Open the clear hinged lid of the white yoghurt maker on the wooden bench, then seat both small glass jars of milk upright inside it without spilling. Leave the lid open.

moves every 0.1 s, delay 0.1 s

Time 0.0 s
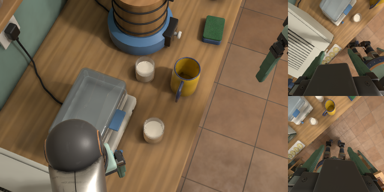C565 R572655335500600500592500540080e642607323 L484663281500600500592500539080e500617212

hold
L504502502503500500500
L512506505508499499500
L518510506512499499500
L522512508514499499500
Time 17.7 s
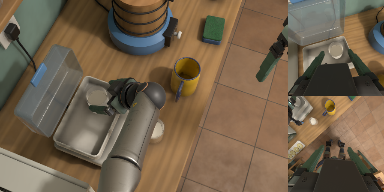C565 R572655335500600500592500540080e642608324 L477720347448578535555500583080e493647262

L544513480495500493500
L544515479495501493500
L545515479495501492500e502499504
L542513480496500493500
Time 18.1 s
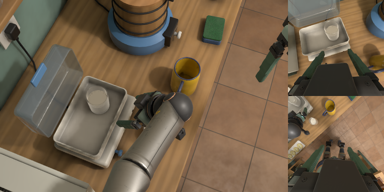C565 R572655335500600500592500540080e642608324 L496724337456585529556500583080e493647262

L537512483496500494500
L527509488497500495500
L516505493498500497500
L508503496
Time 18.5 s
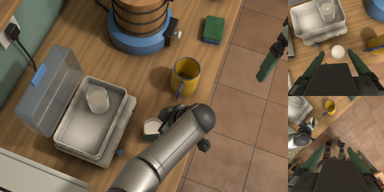C565 R572655335500600500592500540080e642608324 L512729329464590524556500583080e494647264

hold
hold
L497509504
L495519507500501500500
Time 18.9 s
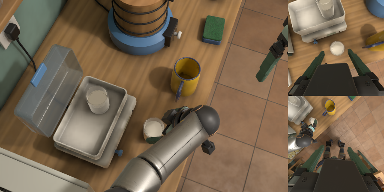C565 R572655335500600500592500540080e642608324 L514730328465591523556500583080e494648264

L494525508e502510507
L494524507e503510508
L495521505e501510504
L495516504e501508503
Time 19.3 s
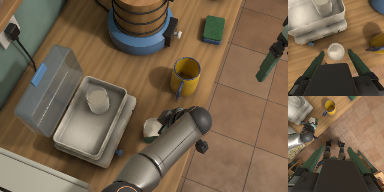C565 R572655335500600500592500540080e642608324 L512739332465591524557501582080e495652268

L497509503
hold
hold
L500500500500500499460
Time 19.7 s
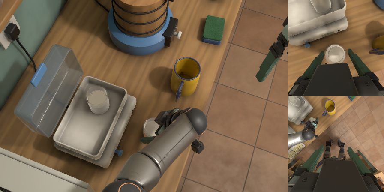C565 R572655335500600500592500540080e642608324 L510744333465591524557501582080e496655269

L500500500500500499460
L500500500500500500460
L500500500500500500460
L500500500500500500490
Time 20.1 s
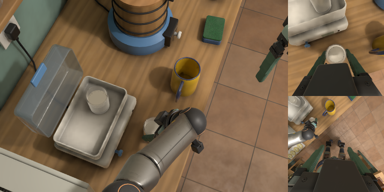C565 R572655335500600500592500540080e642608323 L510744333465591524557500582063e495655269

L500500500500500500490
L500500500500500500490
L500501500
hold
